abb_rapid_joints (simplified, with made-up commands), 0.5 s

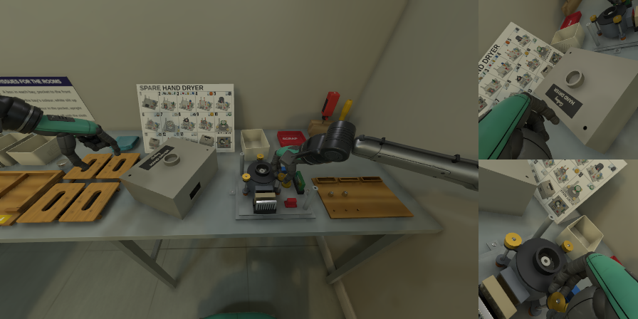R joints 84 64 -82 123 60 -60 43, 485 -149 105, -1 1 -100, 93 37 -1, 19, tips 12 29 124, 24 62 124, 4 65 125, -10 43 56, -22 42 51. L joints 81 85 -65 102 109 -66 -30, 484 362 193, 0 -1 -100, -72 70 -1, 39, tips 15 -9 124, 15 -84 126, 7 -43 74, -10 -40 66, -22 -39 60. Torso joints 240. Base. Camera 145 -3 479, 75 -3 -66, -3 -100 0
T_ROB_R: MoveAbsJ [84.3,63.6,-82.5,122.5,59.5,-60.3,43.3], v10, fine, tool0;
T_ROB_R: g_MoveTo 19.4;
T_ROB_R: Set_thumb [11.8,29.1,124.2];
T_ROB_R: Set_index [23.9,61.6,124.3];
T_ROB_R: Set_middle [4.2,65.3,125.4];
T_ROB_R: Set_ring [-9.9,42.7,55.7];
T_ROB_R: Set_little [-22.0,42.1,50.9];
T_ROB_L: MoveAbsJ [81.3,85.0,-65.1,101.8,108.6,-66.1,-30.0], v10, fine, tool0;
T_ROB_L: g_MoveTo 39.5;
T_ROB_L: Set_thumb [15.1,-9.4,124.5];
T_ROB_L: Set_index [14.8,-84.4,125.8];
T_ROB_L: Set_middle [6.6,-43.4,74.4];
T_ROB_L: Set_ring [-9.8,-39.8,66.1];
T_ROB_L: Set_little [-21.5,-38.7,60.1];
Set_torso [240.2];
Set_base [0.0,0.0,0.0];

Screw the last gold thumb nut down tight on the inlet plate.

T_ROB_R: MoveAbsJ [86.0,63.7,-80.9,123.3,61.2,-63.0,42.6], v50, fine, tool0;
T_ROB_R: g_MoveTo 41.2;
T_ROB_R: Set_thumb [14.6,18.9,124.3];
T_ROB_R: Set_index [24.0,74.4,125.4];
T_ROB_R: Set_middle [6.1,74.7,125.4];
T_ROB_R: Set_ring [-9.8,41.0,61.2];
T_ROB_R: Set_little [-21.0,40.0,56.7];
T_ROB_L: Set_thumb [15.2,-9.5,124.5];
T_ROB_L: Set_index [14.8,-84.3,125.8];
T_ROB_L: Set_middle [6.6,-43.4,74.5];
T_ROB_L: Set_ring [-9.9,-39.8,66.0];
T_ROB_L: Set_little [-21.3,-38.6,60.1];
Set_base [0.2,0.1,0.0];
